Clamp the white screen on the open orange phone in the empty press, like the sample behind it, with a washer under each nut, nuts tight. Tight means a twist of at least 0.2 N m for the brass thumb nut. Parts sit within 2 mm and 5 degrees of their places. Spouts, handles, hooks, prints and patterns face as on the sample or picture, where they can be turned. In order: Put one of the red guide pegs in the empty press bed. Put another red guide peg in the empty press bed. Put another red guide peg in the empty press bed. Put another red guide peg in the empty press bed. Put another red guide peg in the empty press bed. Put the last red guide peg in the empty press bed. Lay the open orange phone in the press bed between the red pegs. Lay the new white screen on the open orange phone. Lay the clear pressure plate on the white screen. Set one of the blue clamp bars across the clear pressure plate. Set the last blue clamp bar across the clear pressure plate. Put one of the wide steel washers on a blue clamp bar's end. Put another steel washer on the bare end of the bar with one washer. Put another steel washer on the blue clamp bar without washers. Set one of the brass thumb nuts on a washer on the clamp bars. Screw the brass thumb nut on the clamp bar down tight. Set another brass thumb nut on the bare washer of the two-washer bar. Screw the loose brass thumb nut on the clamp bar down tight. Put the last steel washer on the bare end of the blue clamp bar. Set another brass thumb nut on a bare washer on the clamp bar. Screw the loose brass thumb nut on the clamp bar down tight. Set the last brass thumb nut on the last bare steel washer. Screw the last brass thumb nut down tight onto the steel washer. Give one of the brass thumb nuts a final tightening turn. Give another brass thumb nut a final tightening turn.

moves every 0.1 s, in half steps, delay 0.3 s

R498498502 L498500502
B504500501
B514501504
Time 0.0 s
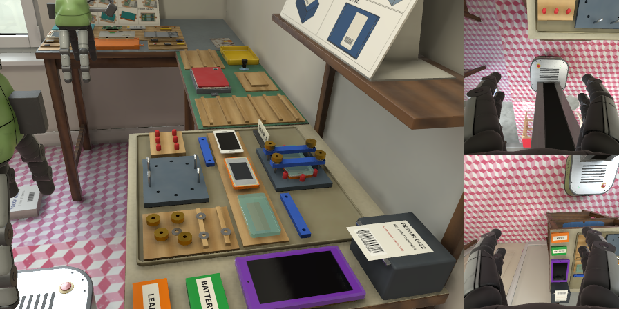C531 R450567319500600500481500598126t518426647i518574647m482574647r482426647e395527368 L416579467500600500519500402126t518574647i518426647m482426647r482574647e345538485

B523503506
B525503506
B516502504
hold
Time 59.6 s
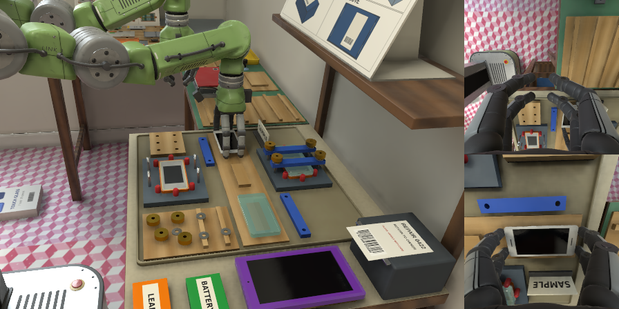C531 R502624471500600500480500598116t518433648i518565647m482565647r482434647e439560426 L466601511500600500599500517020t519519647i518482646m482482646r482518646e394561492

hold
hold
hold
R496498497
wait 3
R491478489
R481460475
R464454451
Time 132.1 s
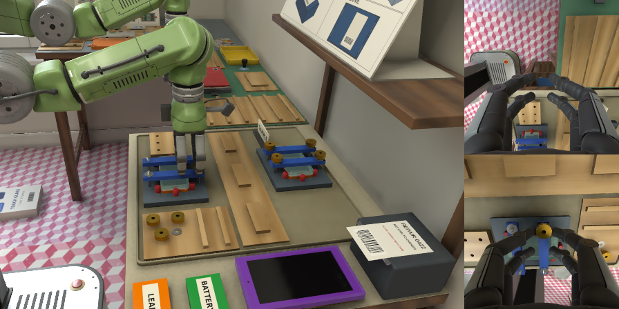C531 R479614424500600500520500402025t518480647i518522647m482520647r482480647e407564397 L466600511501600500599499517020t519519647i518482646m482482646r482518646e394561492

R518500531
R438496514
R393496483
R402496464
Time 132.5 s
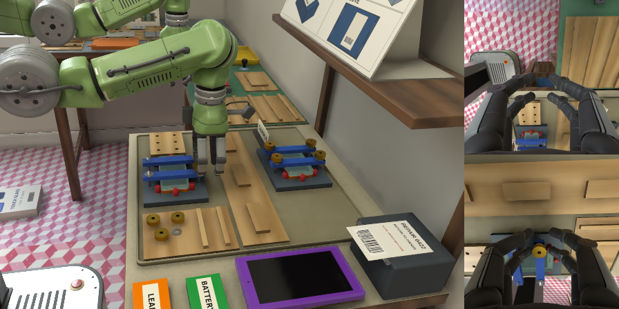C531 R493615425499600500520500402024t518480647i518520647m482520647r482478647e421561401 L466601511500600500599500517020t519519647i518482646m482482646r482518646e395561493

R478500467
R560504486
R603504516
R595502531
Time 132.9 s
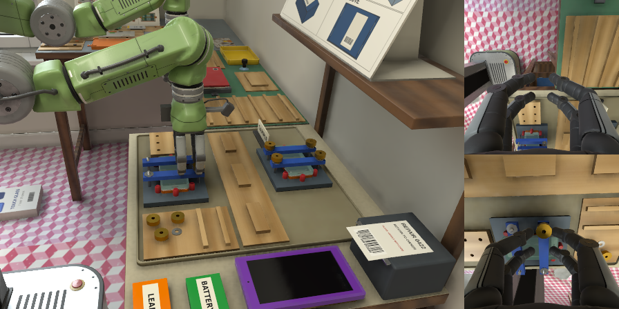C531 R479614424500600500520500402025t518480647i518522647m482520647r482480647e407564396 L466600511501600500599499517020t519519647i518482646m482482646r482518646e394561492

R518498531
R438496514
R393496483
R396496466
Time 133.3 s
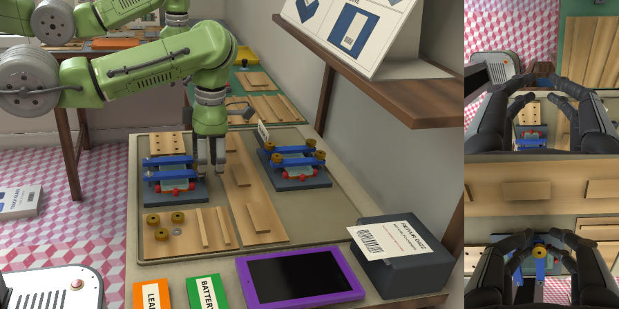C531 R493615425499600500520500402024t518480647i518520647m482520647r482478647e421562400 L466601511500600500599500517020t519519647i518482646m482482646r482518646e395561493

R435498473
R475502489
hold
hold
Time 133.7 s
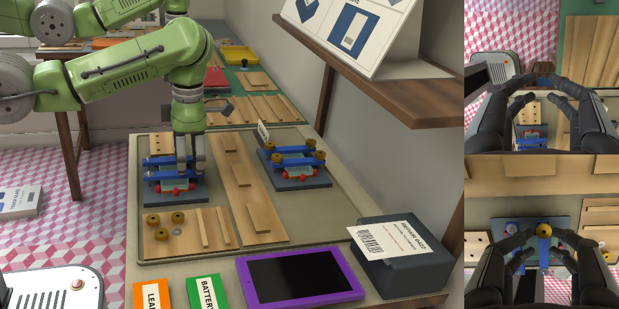C531 R478614424500600500520500402025t518480647i518522647m482520647r482480647e407564396 L466600511501600500599499517020t519519647i518482646m482482646r482518646e394561492

hold
hold
R494478497500504498500t500496500i500504500m500504500r500496500
R497462492500512498500
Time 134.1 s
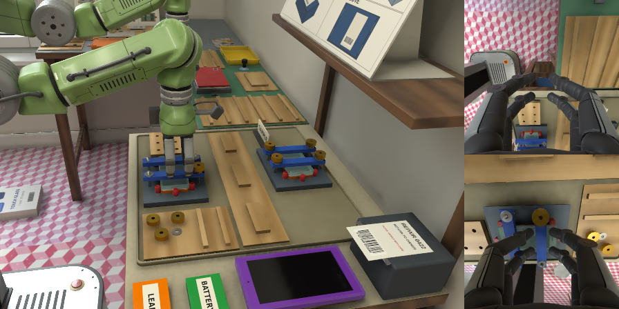C531 R476615422499600500520500402023t518480647i518520647m482520647r482480647e405565395 L467601511500600500599500517020t519519647i518482646m482482646r482518646e395561493

R500468472500538500500t500496500
R502490452500566502500
R501516434500590502500
R500534427500600500500
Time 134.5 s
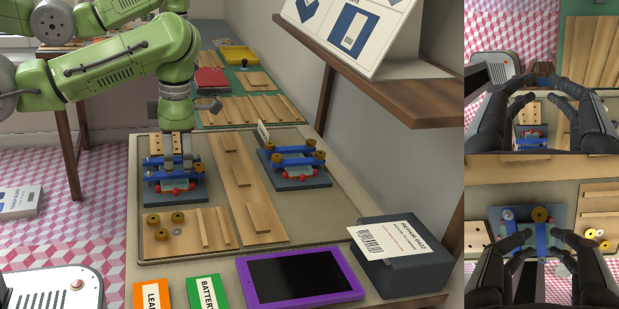C531 R475611422500600500516500401029t518478647i518522647m482522647r482478647e404563395 L466600511500600500599500517020t519519647i518482646m482482646r482518646e395561492

R498544425498604500500
R500542429498598500500
R499530447498574500500
R498518467500546500500
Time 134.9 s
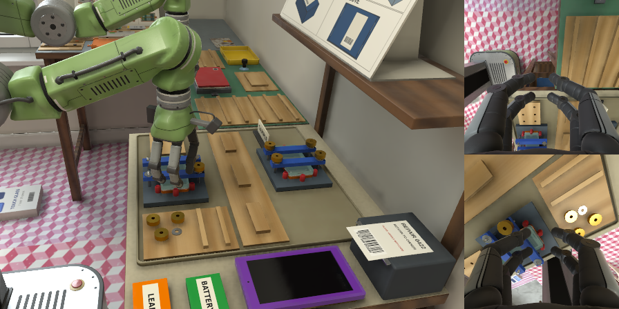C531 R476614408500600501452501412032t518476647i518524647m482524647r482476647e402569391 L466601511500600500599500517020t519519647i518482646m482482646r482518646e395561493

R498508486500522500500
hold
hold
hold
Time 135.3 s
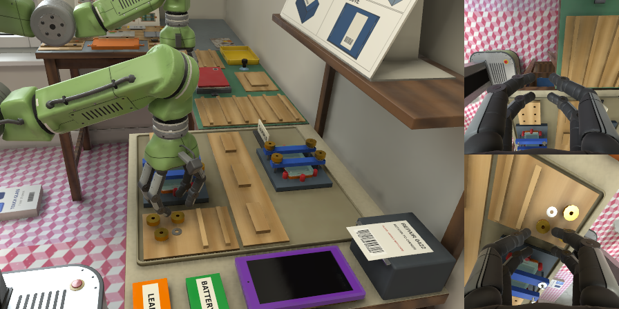C531 R476620399500600501418500442032t518476647i518524647m482524647r482476647e401573390 L466600511500600500599500517020t519519647i518482646m482482646r482518646e395561493

hold
R500500500
R502500502
hold
R500498500
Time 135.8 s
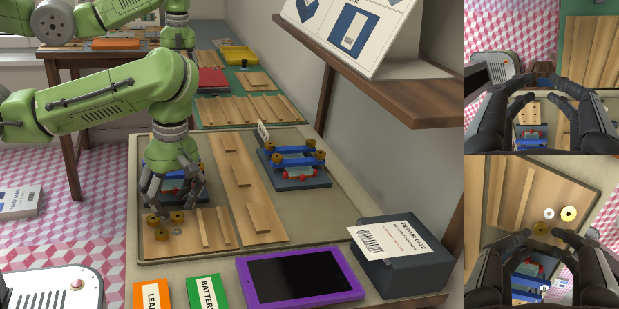C531 R476620398500600500417500445032t518476647i518524647m482524647r482476647e401573390 L466600511500600500599500517020t519519647i518482646m482482646r482518646e395561493

hold
hold
R496508499
R496516499498500498500t500503500i500497500m500497500r500503500
R496518499t500505500i500495500m500495500r500505500
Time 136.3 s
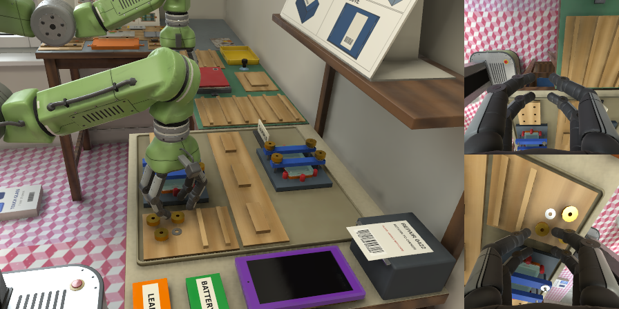C531 R476620398500600500417500445032t518476647i518524647m482524647r482476647e401573390 L466600511500600500599500517020t519519647i518482646m482482646r482518646e395561493

R498516500t500505500i500495500m500495500r500505500
Rt500502499i500497499m500497499r500503499
Rt500506498i500491497m500490497r500509497
Rt500511496i500484494m500484494r500516494
